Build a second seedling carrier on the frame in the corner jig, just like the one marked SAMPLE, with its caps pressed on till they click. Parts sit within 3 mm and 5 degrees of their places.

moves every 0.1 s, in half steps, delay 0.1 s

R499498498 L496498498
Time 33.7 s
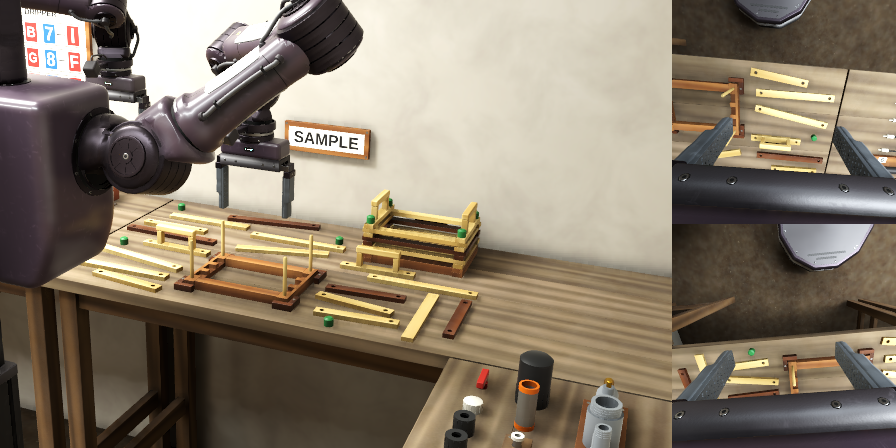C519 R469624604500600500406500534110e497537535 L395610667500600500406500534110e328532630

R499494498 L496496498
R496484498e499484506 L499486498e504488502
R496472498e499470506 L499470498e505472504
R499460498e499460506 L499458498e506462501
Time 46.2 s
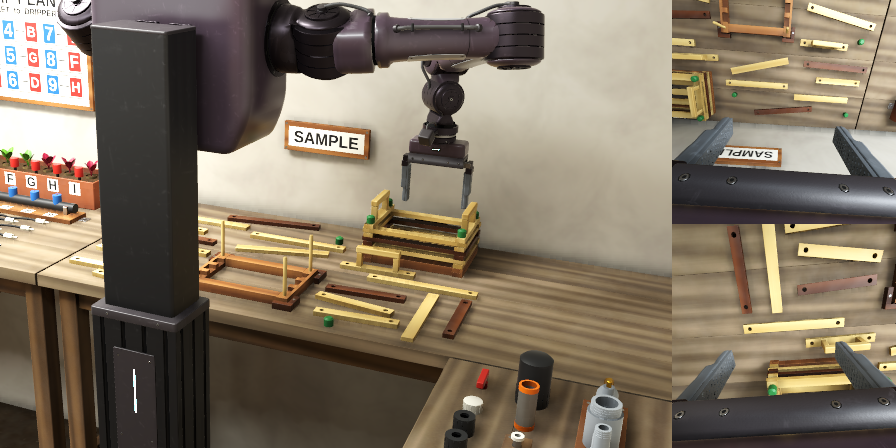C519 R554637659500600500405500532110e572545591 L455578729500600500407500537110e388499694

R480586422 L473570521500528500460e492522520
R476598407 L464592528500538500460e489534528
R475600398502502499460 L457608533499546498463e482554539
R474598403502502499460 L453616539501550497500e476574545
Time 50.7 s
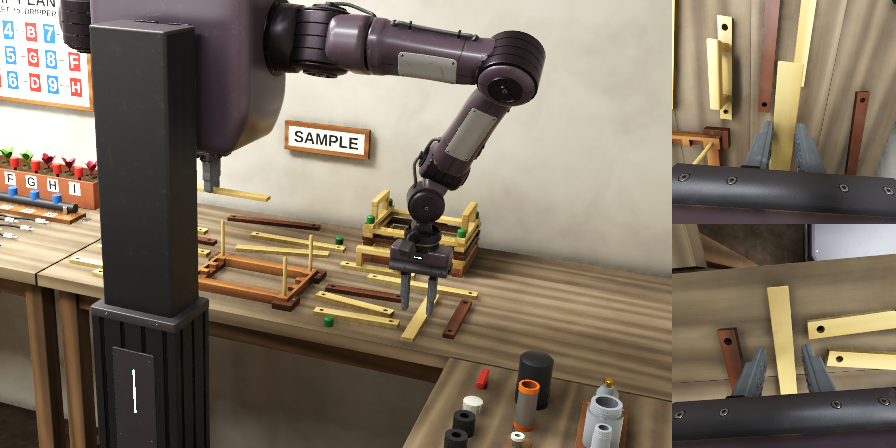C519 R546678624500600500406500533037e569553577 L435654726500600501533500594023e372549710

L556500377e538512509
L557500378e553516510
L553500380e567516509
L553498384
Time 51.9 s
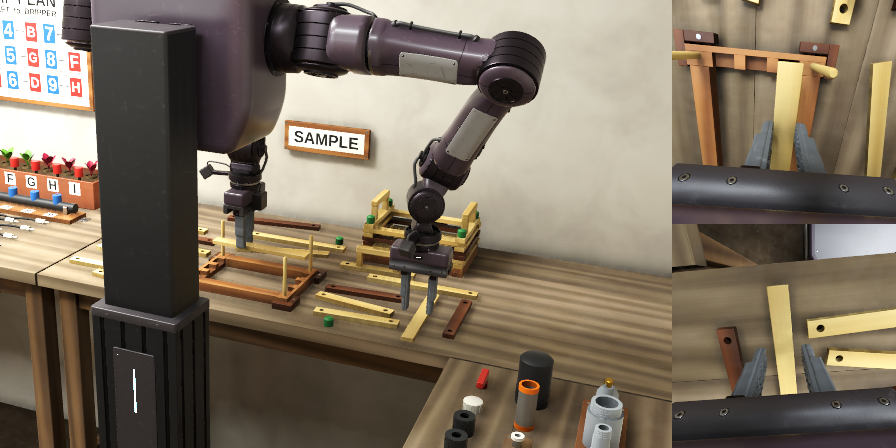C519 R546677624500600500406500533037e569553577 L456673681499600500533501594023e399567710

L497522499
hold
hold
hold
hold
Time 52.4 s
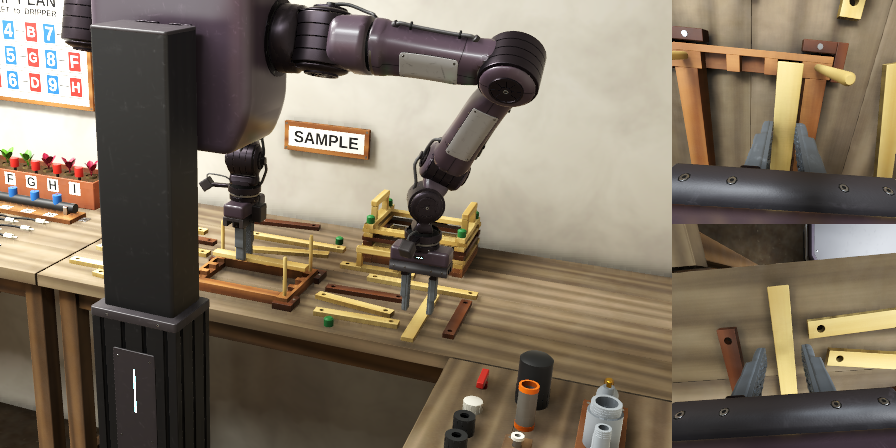C519 R546678624500600500406500533037e569553577 L456676681500600500533500594023e400568710

hold
L496498500
hold
L497498499
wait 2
L497506499501500502500
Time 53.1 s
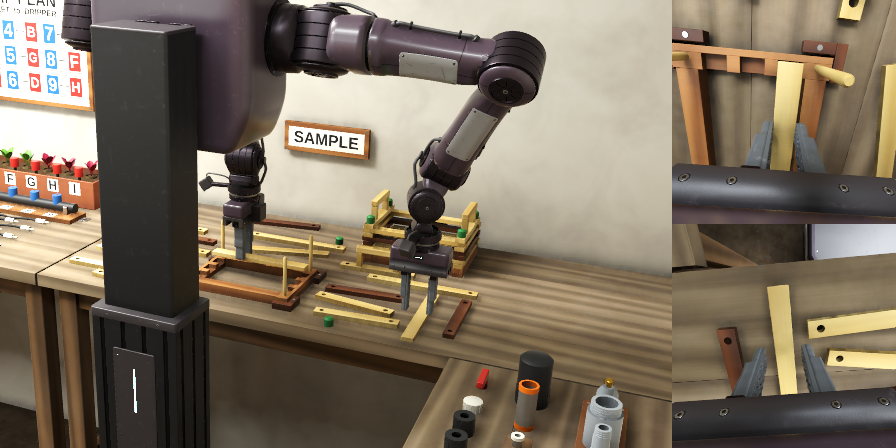C519 R546678624500600500406500533037e569553577 L456676681500600500533500594023e400568710

R497500499 L496512500503500503500
R497510499 L496512500503500503500
R499522498 L497510499
R500526500 L501508497
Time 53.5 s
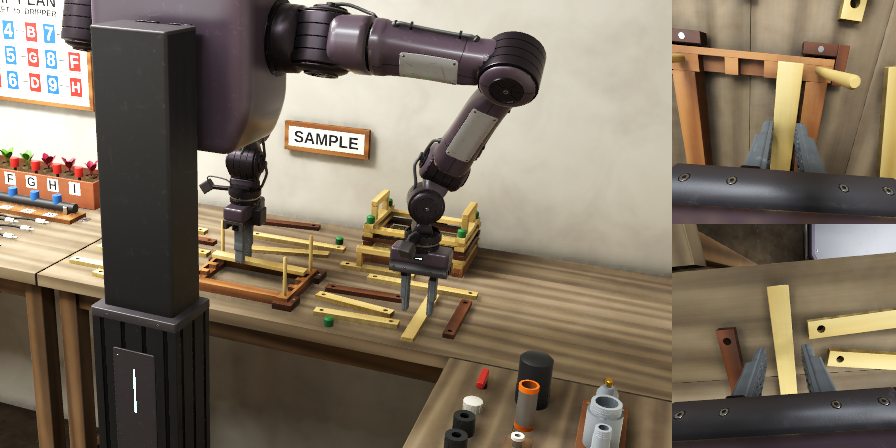C519 R546679624500600500406500533037e570554579 L456678681497600501533500594023e402570709

R497524499 L503506497
R497516499 L499506498499500496500
R497508499502498499463 L497508499498500494510
L496506500498500494508
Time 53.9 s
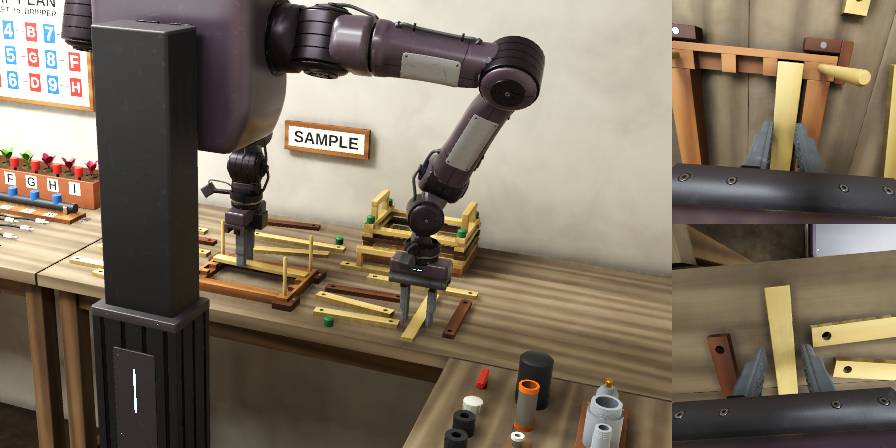C519 R546684624500600500405500533037e570556583 L456680681499600501533500594023e401571709

R497498499500500500500
L499498498500500500500
L499498498
hold
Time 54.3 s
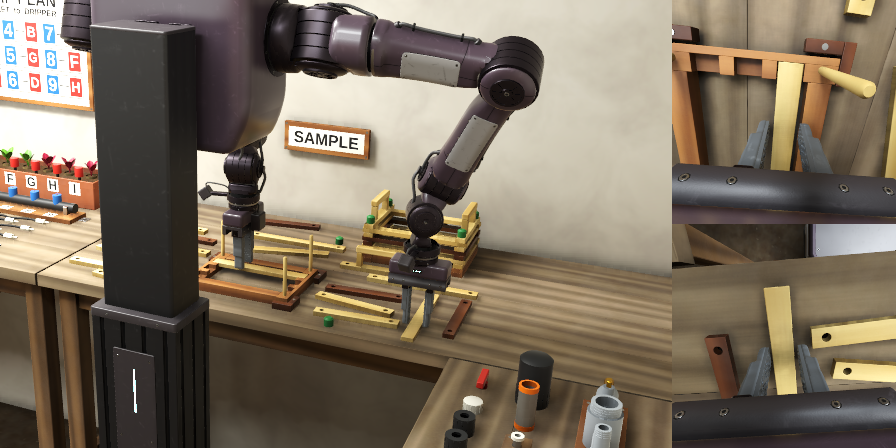C519 R546684624500600500405500532023e570556583 L456681681500600500533500594031e400571709

R499496498 L497496499
R496480500500498500500 L498482501
R488460502500494500500 L500466506500498500511
R466432513500478500500 L503466526500494500500
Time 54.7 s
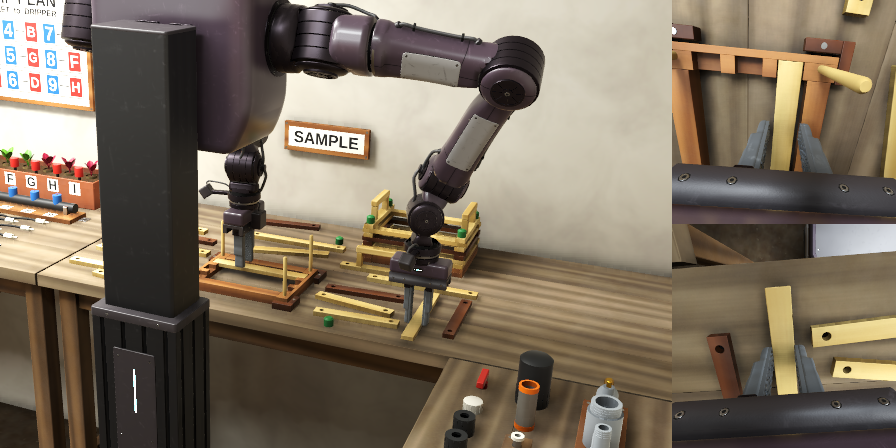C519 R546681624500600500405500531023e570554579 L457678681500600500533500594031e399569710

R438408523500458500500 L511474552500490500500
R409400536500436500500 L519484578500484500500e504478505
R385408547500420500500 L524494600500478500500
R378434550499414498500e521532626 L526502599500478500500
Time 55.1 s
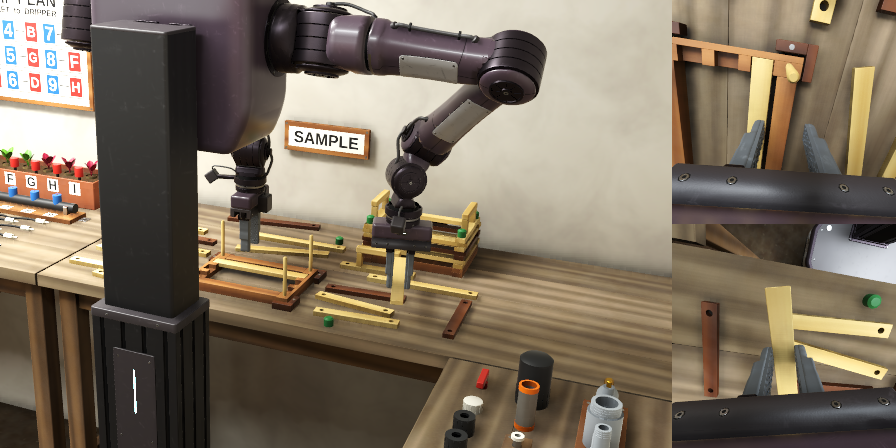C519 R530662630499600501400499493023e571553584 L460673695500600500523500597042e399565711

R378460550499412498500e508544666 L523504590500482500500
R377482548500414500500e482552682 L516512567500488500500
R380494545500418500500e455546683 L508520540502492499500
R377498543500426500500 L502518516
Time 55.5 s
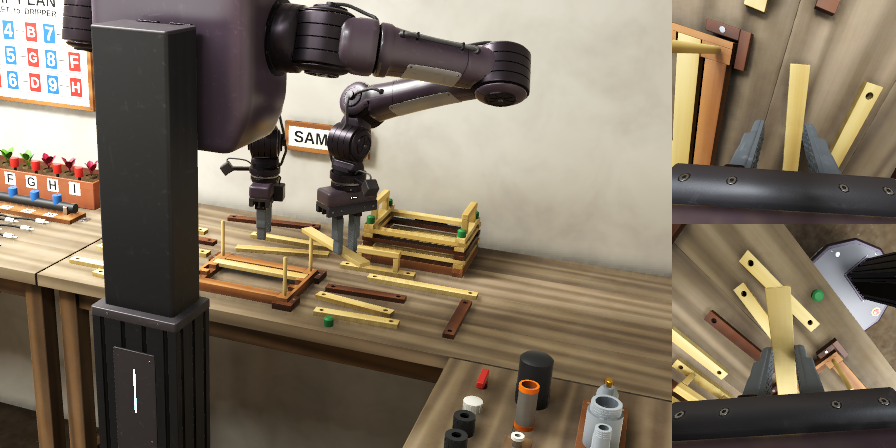C519 R504654642500600500426500433023e567564622 L465676713500600500511501599042e403566710

R374498547501434502500e406526661 L499506503
R378512545501448502500e390502646
R391532540500470500500e387482625
R418558531500486500500e409506577
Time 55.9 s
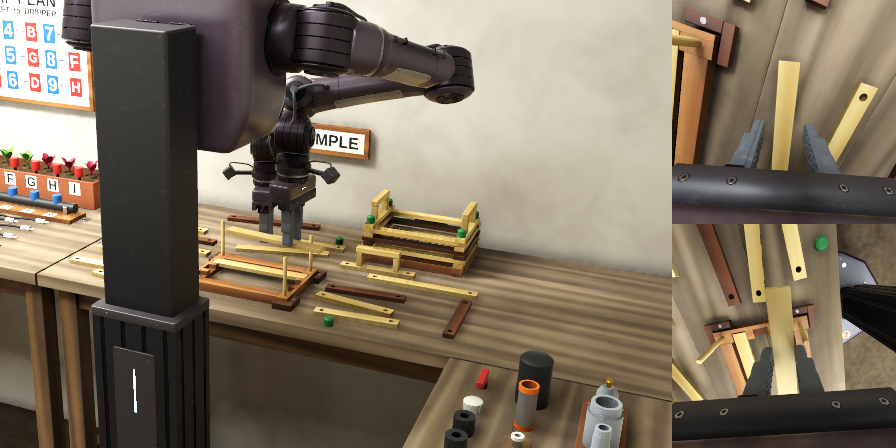C519 R477657652500600500463500407023e543566655 L465677714500600500510500599042e404567710

R448582520e442540528
R475580507e475554496
R494558500e497542486
R500534496503500501500
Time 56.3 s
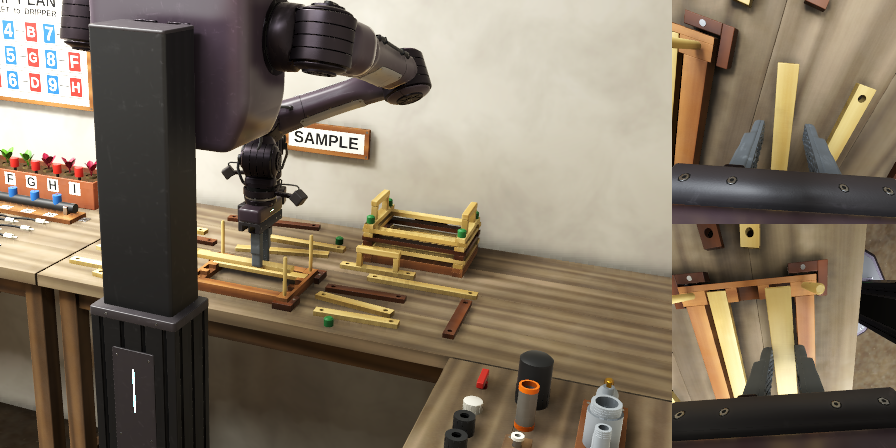C519 R467671656501600499466500406023e535573659 L465677715500600500510500599042e404567710

hold
R499500498
hold
hold
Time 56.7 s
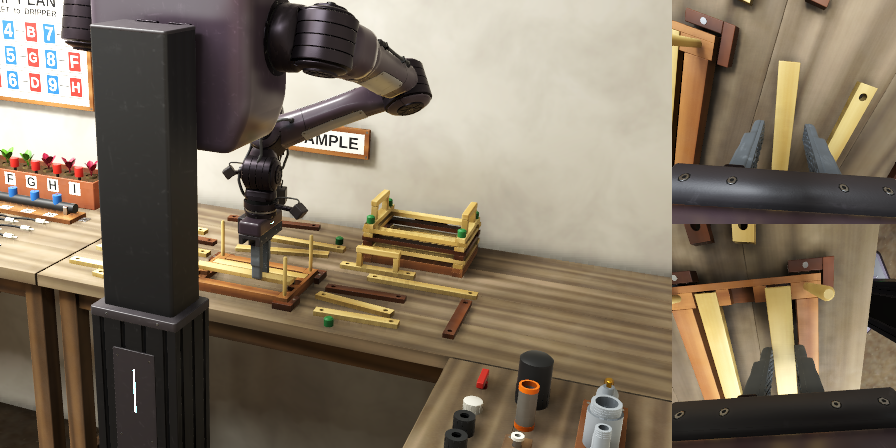C519 R467676656500600500466500406023e535576657 L465677714500600500510500599042e404567710

hold
hold
R501500497 L501500497
hold
hold
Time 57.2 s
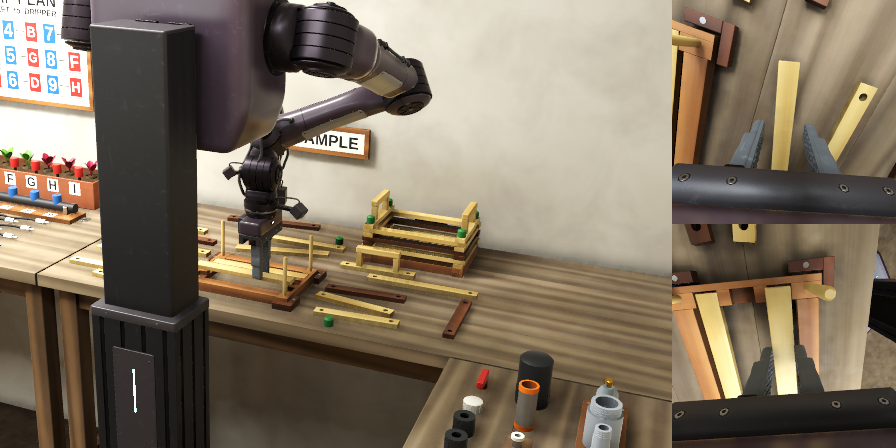C519 R468676656500600500466500406023e535576657 L465678714500600500510500599042e404567710

L499498498
R501504497499500496500
R503510497497500493500 L499500498
R501512497 L499510498
R499510498499500498500 L499522498
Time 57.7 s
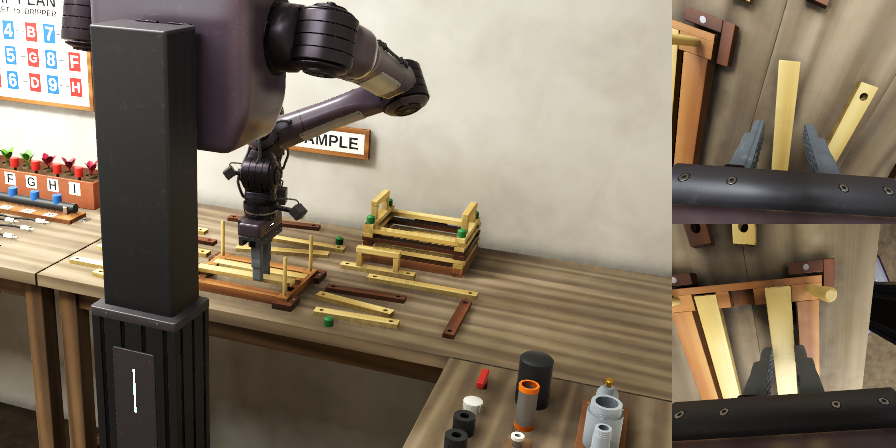C519 R468677656503600499466500406023e533577658 L466678714500600500510500599042e404567710

R497508499 L499526498
R497506497 L499524496
R497508497501498502500 L499516498
R499510498502498506510 L499508498499500498460
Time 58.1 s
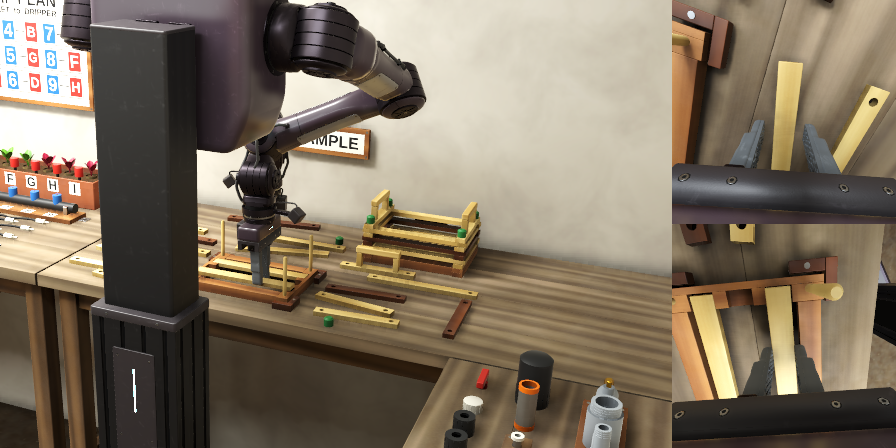C519 R468679656503600499466500406023e532578658 L465684714500600500510500599042e406571708

R502506499502500506508 L499504498500500500460
R501500497 L499500498500498500460
hold
L497498499500500500469
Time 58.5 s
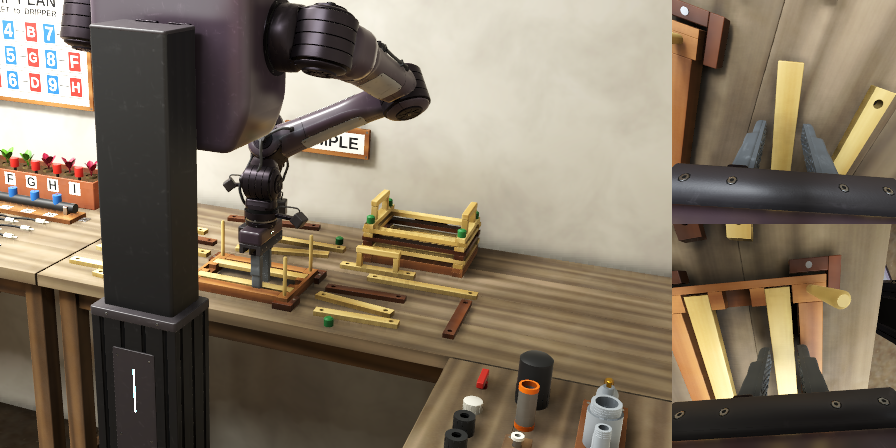C519 R468681656500600500467500406033e534578657 L466684714500600500510500600031e406571708

hold
R500496500 L497496499
R499480498 L497480497
R501460497 L493458492
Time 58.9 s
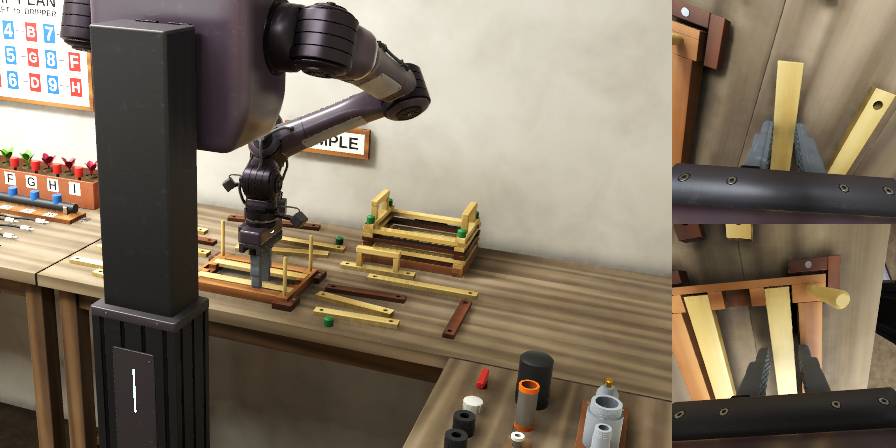C519 R468680656500600500467500406031e534578657 L465684714500600500510500600023e405571708

R506432493 L479430478500504500500e468458516
R519410487500500500509 L461408463500506500500e448442520
R547408472e552428489 L447400443500510500500e437442513
R573418456499498498500e568414470 L442408425500512500500e436450511
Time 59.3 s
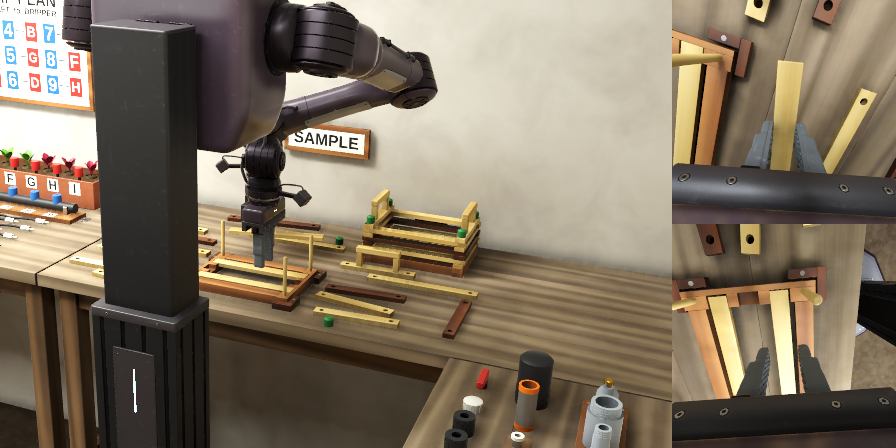C519 R471664654500600500467500406031e542567656 L459667709501600501513499599023e393559712

R590448445500496500500e588438433 L453432415500516500500
R600482442500496500500e601472394 L468464409499518503500
R607522439498496501500 L488502404499516503500
R609558438498496501500 L502536401499514503500
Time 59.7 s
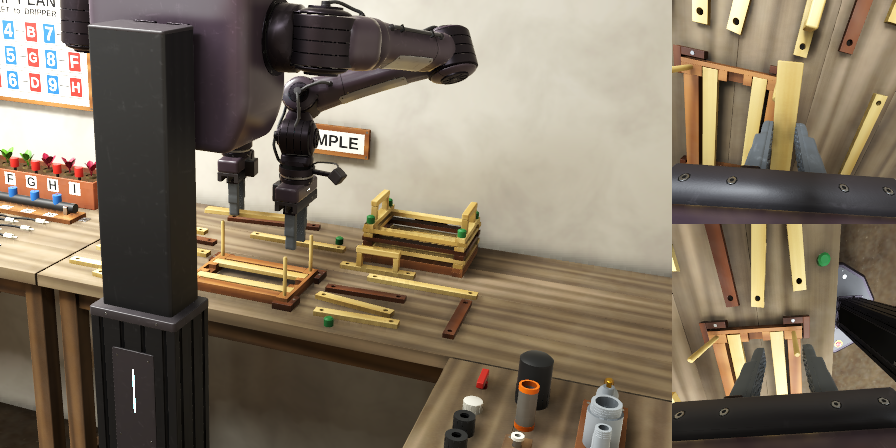C519 R491655643500600500469500405040e563558634 L450655690500600501525499597023e389556713

R602582441500496500500e561516326 L510568413500512500500
R591590447e535526329 L515586432499510498500
R571576456e514520371 L509576456
R547550472e499510430 L503550480
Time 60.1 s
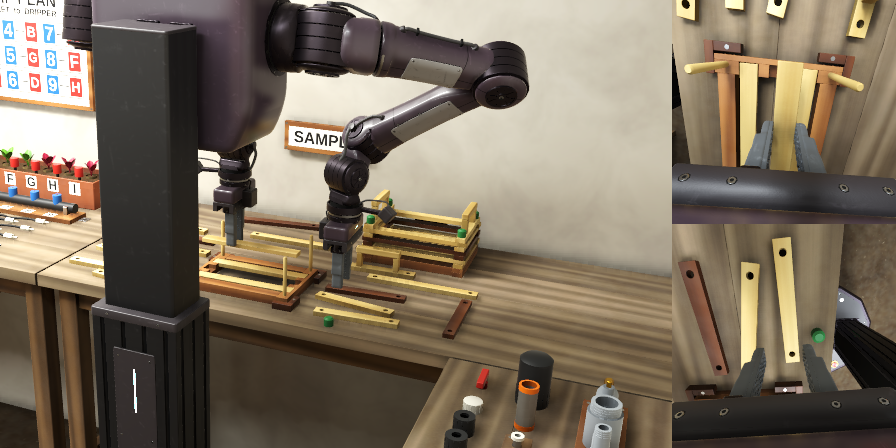C519 R514673630500600500471499404040e571563600 L453671673500600500533500594023e399568710

R519524489 L499526496
R504508499500498500500 L496508501
hold
hold
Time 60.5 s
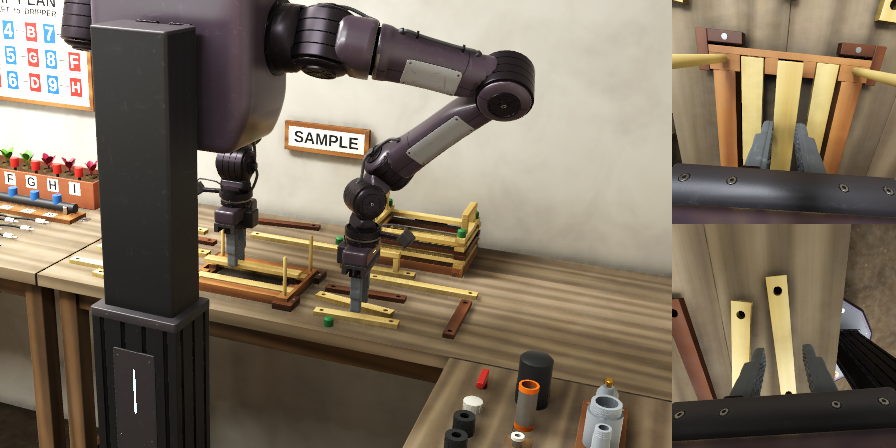C519 R518678628500600500472500404040e571563596 L453676672500600500533500594023e400570709

hold
hold
R496498500
R494498500
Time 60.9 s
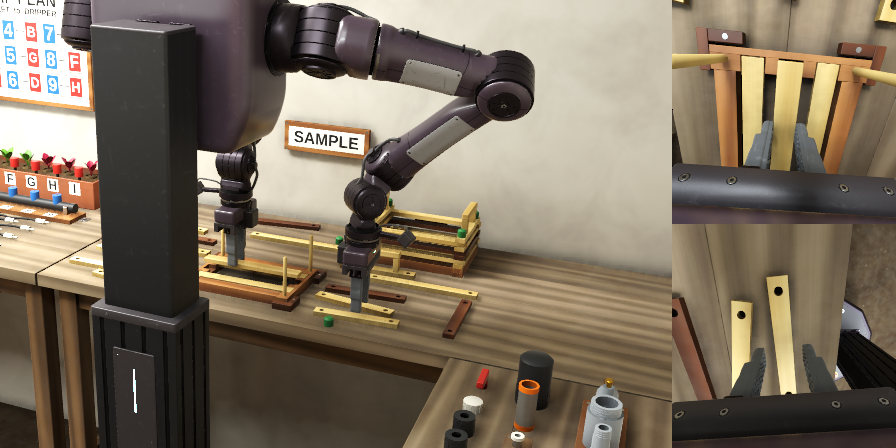C519 R518678628499600500472500404040e571563596 L453676671500600500533500594023e400570709

hold
hold
hold
L497506499501500504500
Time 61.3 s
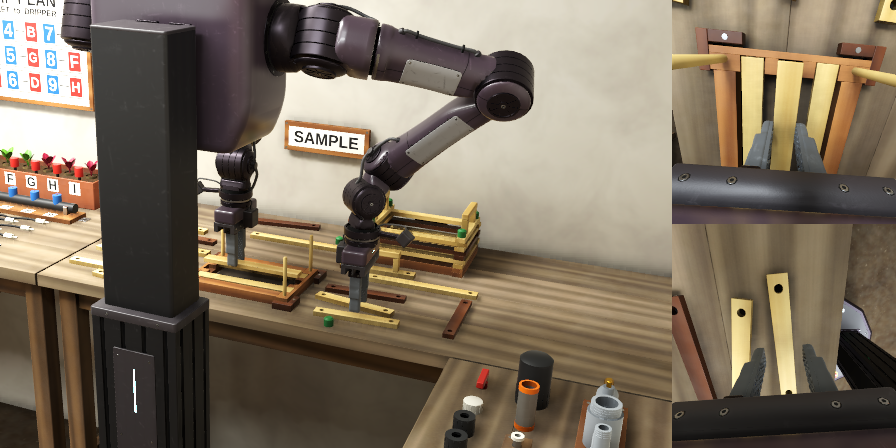C519 R518678628500600500472500404040e571563596 L453676671500600500533500594023e400570709

L496512500503502507500
L496512500
R499502498 L498510501
R497516499 L500508500
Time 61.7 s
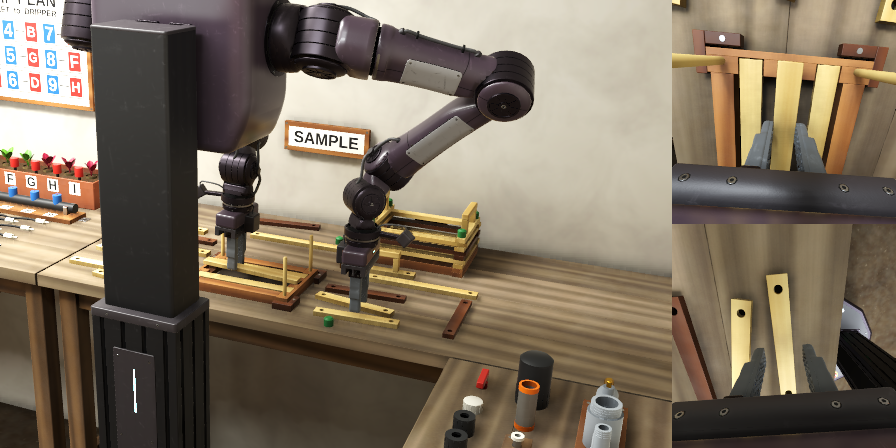C519 R518679628499600500472500404040e571563596 L453679672497600501534500594023e403572708

R497532499501500497500 L499508498
R499530498 L499512498501498497500
R497520499500500500460 L497516499500500494510
R497510499 L497510499499500496508
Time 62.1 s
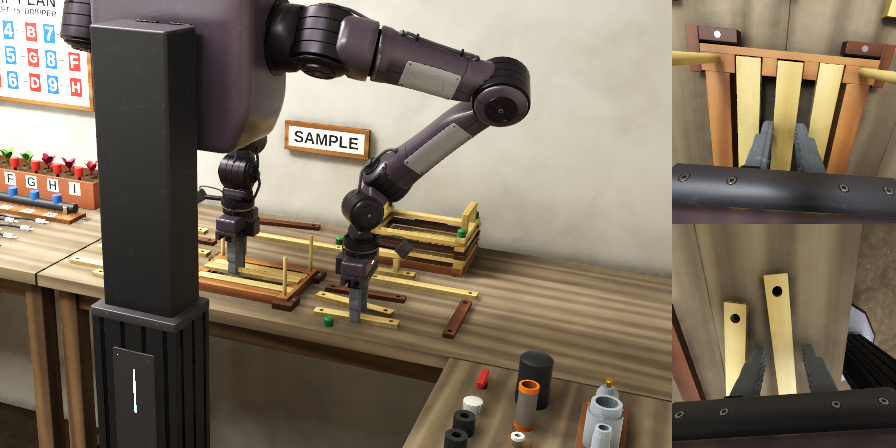C519 R518685628500600500472500404040e570566599 L453681672499600501534499594023e401574708

hold
hold
hold
hold
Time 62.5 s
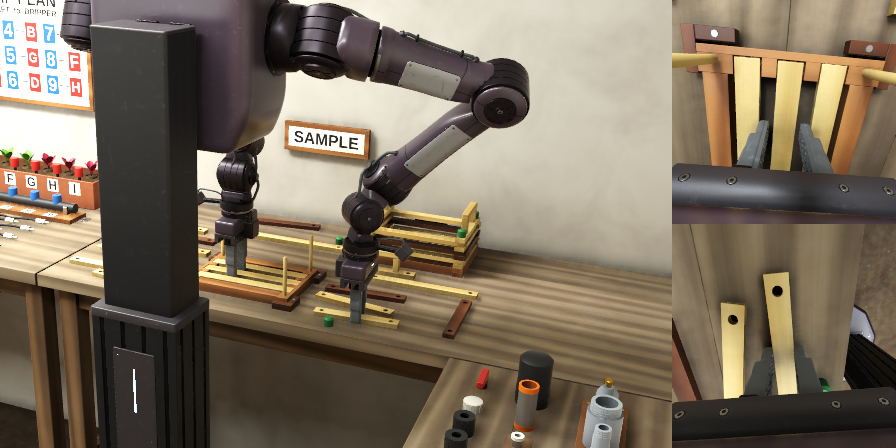C519 R518685628500600500472500404021e570567600 L453682671499600500533500594031e401574708

R498496501 L498496501
R496480501500498500500 L496482500
R493460503500492500500 L490466502499500498509
R484432514502478499500 L469466509499502498500
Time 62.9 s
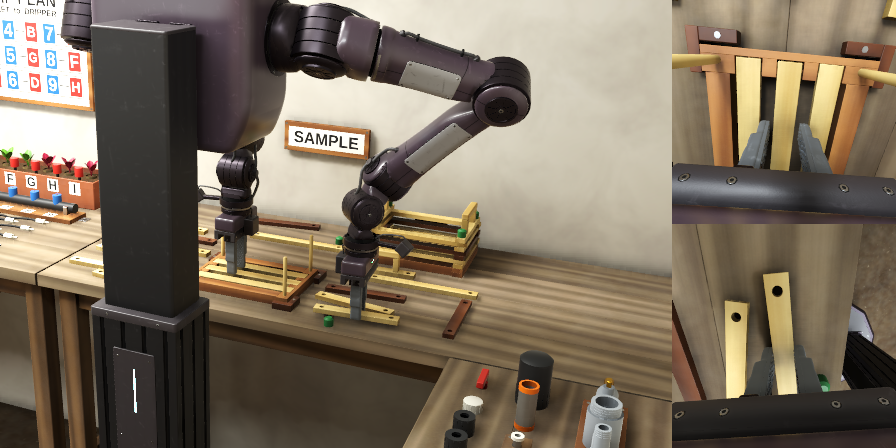C519 R517681629500600500475500403021e571565598 L453678672500600500533500594031e399572709

R470408528500460500500 L442474515500504500500e449466513
R454402543500440500500 L413486519500504500500
R444410557499424498500e493490603 L396494518500506500500
R439436565499416498500e479494632 L388500508500508500500e379490483
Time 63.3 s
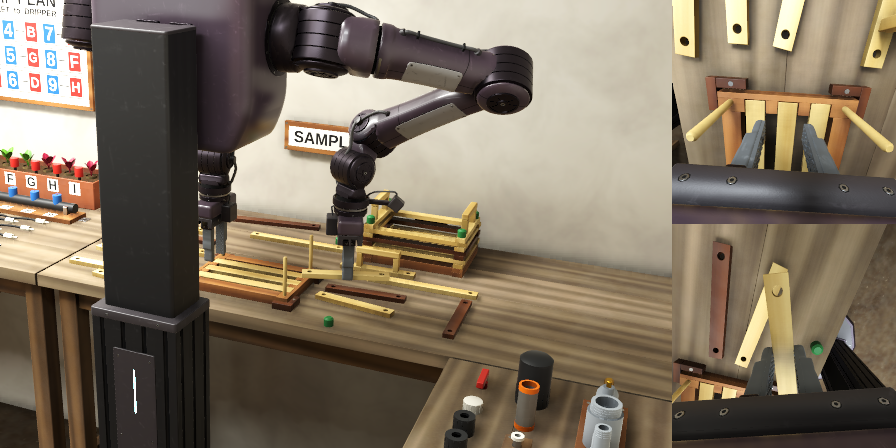C519 R508661638500600501518501402021e571561609 L435674676500600500537500593040e382565710

R435462567499414498500 L387500495500508500500e363504464
R433484566500414500500 L389500477500508500500e356512440
R436496562500416500500 L394500462500508500500e361508424
R444498555500424500500 L402500453500508500500e377496416
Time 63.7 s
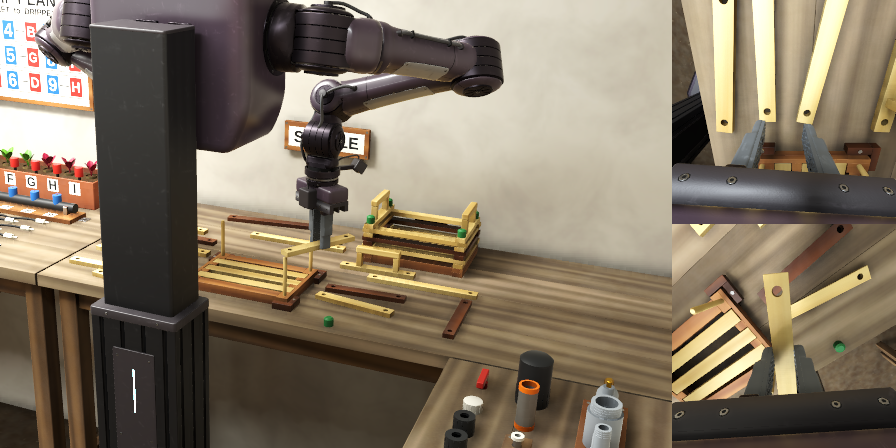C519 R494656653500600500575500434021e561561636 L411674672500600500543500590040e351566698

R455500545500434500500 L413504449500506500500e395488413
R471506530501454502500 L438516459e433492435
R485510516501474502500 L464524473501502502500e466504461
L486516486e486504486
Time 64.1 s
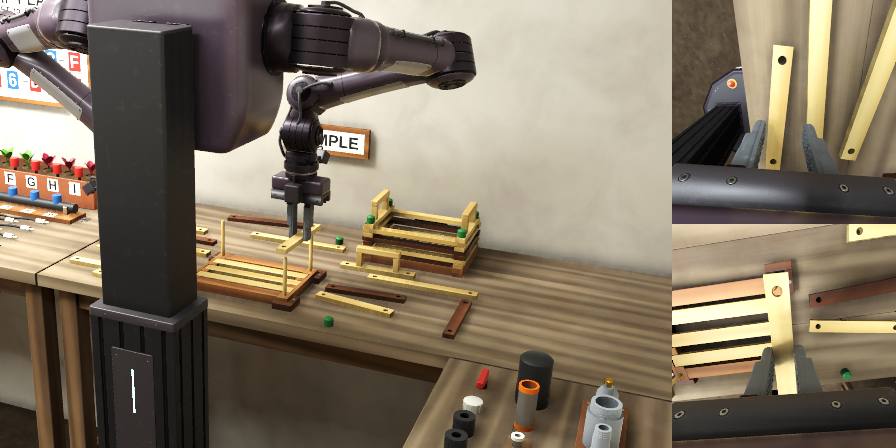C519 R487657660500600500593500464021e554561646 L397677664500600500545500589040e336565685

R502502499 L496504495
hold
hold
hold
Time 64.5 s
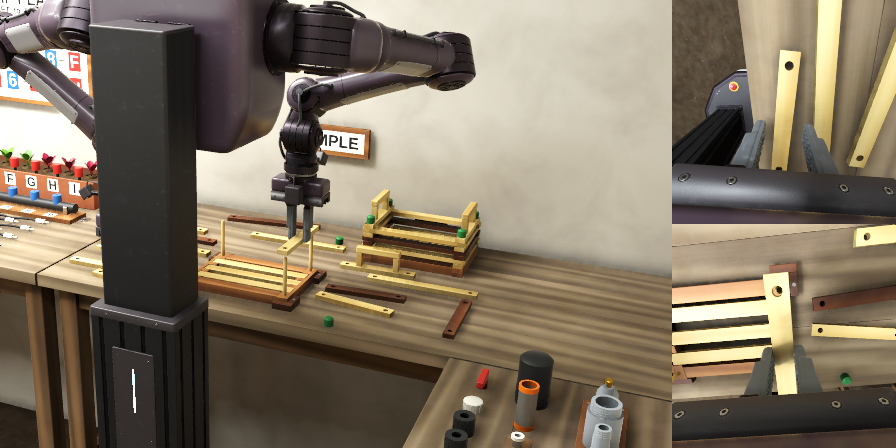C519 R487657661500600500594500466021e554562646 L396678663500600500545500589040e334565683

hold
R503498497
hold
R503500497
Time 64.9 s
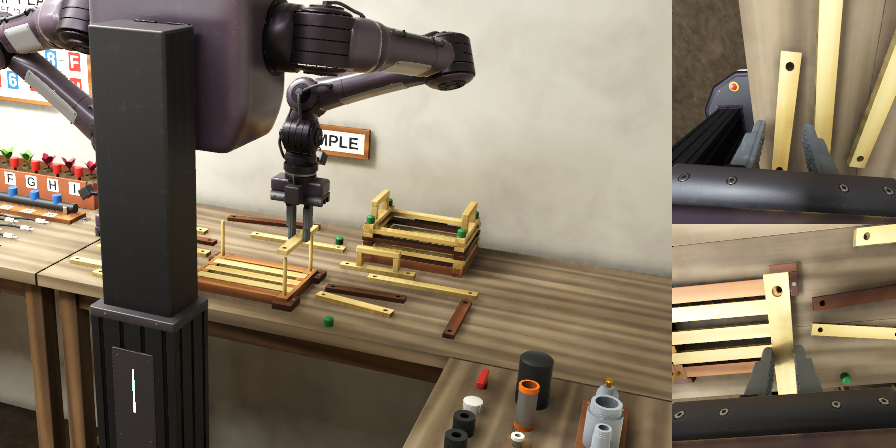C519 R487657661500600500594500466021e554561646 L396678663500600500545500589040e334565683

L501500497
hold
hold
R501504497502498499500
R502510499
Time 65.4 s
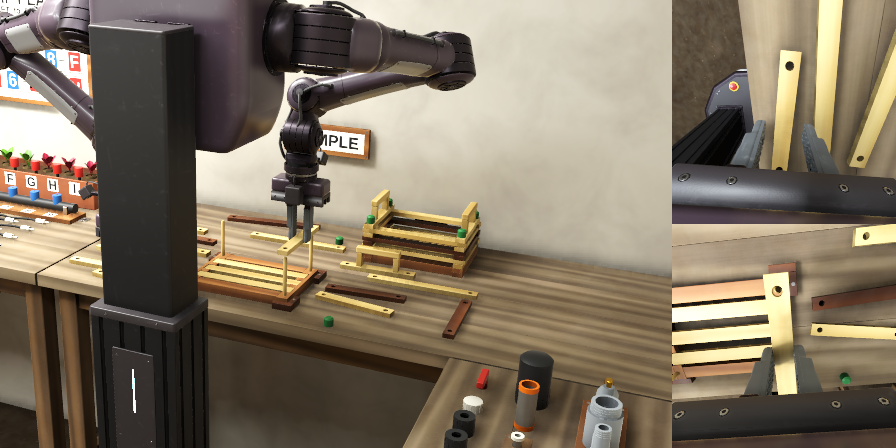C519 R487658660500600500594500467021e554562646 L396678663500600500545500589040e334565683

R500512500
R499518498
R500540496
R501562497 L501502497
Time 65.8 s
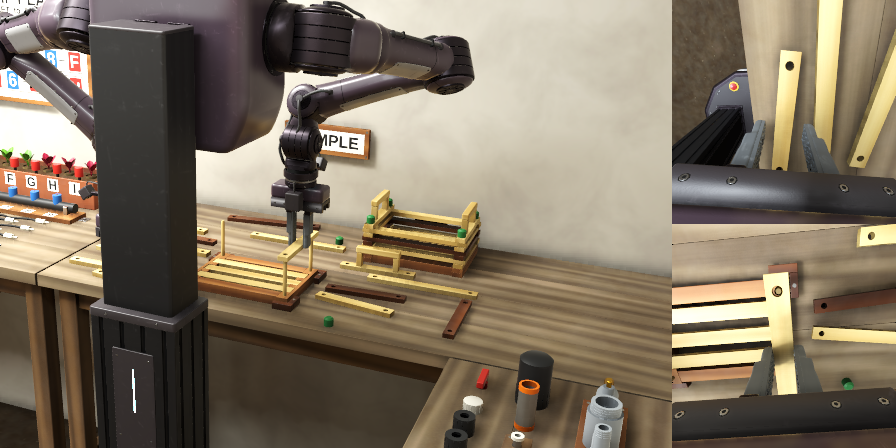C519 R487664661500600500594500467021e553565646 L396678663500600500545500589040e334565683

R501572497 L501518497
R501570497 L501532497502502499500
R501552497 L501530497
R501532497500500500517 L499522498500500500460
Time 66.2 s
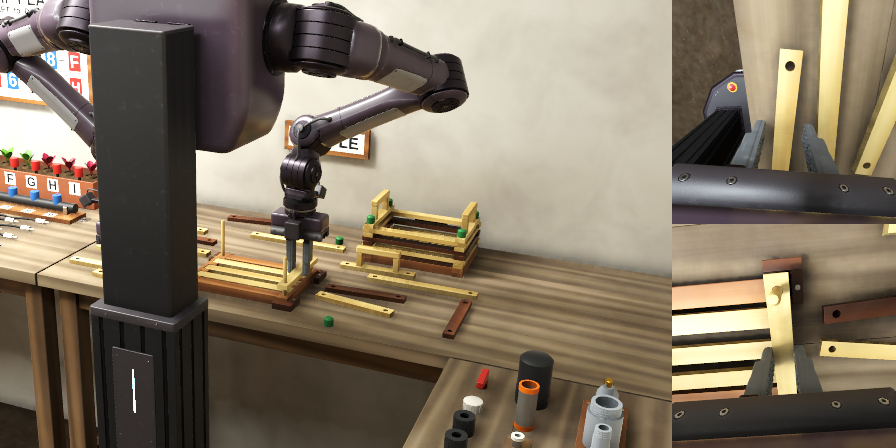C519 R487678661500600500594500467021e551573645 L396684663500600501546500589040e336568684

L501510497
R501502497
hold
hold
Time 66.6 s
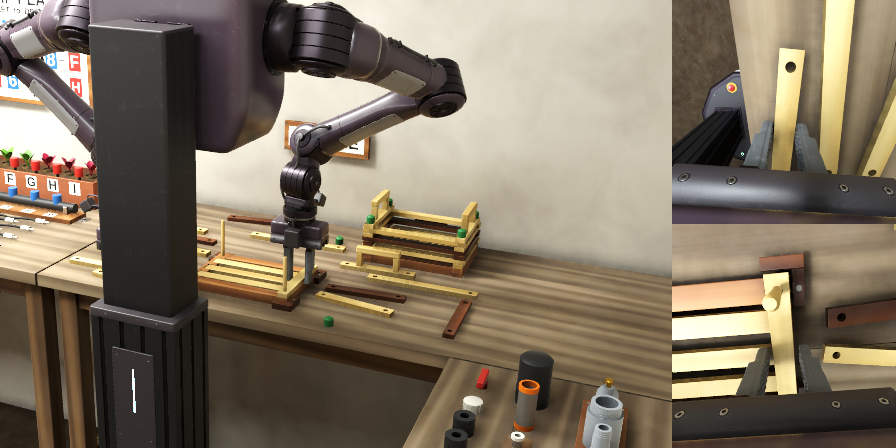C519 R487680660500600500594500467038e550574645 L396685663500600500546500589021e337569685

hold
R502496499 L499496498
R508480499501506502500 L501482497500502500500
R523466500501514502500 L506460500500506500500
R554468501500530500503 L521432505500520500500
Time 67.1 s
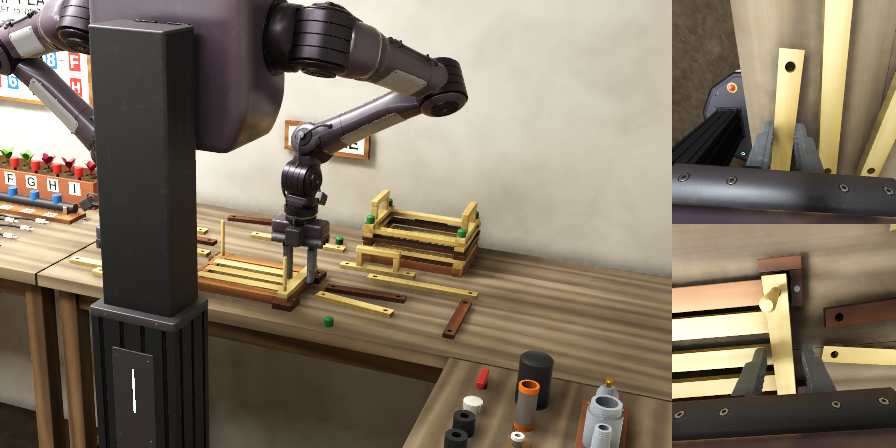C519 R488678661500600500594500465038e552573644 L396684663500600500547500588021e336568684

R587476504500548500500e549466443 L538410509500536500500
R611488506500566500500 L558402517500556500500
R627496508500578500500 L574408526501574502500e575492581
R631500509500582500500 L581436529501580502500e604494589
